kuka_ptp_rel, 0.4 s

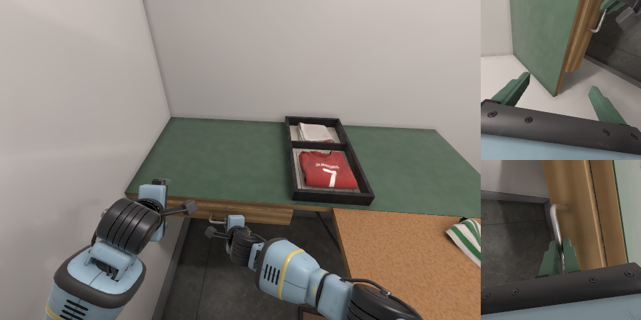R joints 55 -2 -76 53 -9 -33 -10, 564 90 725, 71 34 -61, 65 0 76, 10. L joints 24 15 -20 132 -8 -95 -66, 465 229 954, 71 14 -69, -69 0 -72, 100. Torso joints 483. Base. Head 5 42. Camera 140 7 1412, 74 6 -67, 9 -100 0

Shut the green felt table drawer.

R: PTP_REL {A1 0.94, A2 -1.14, A3 0.13, A4 -2.96, A5 0.74, A6 1.67, A7 -0.37}
R: GRIP(0.0)
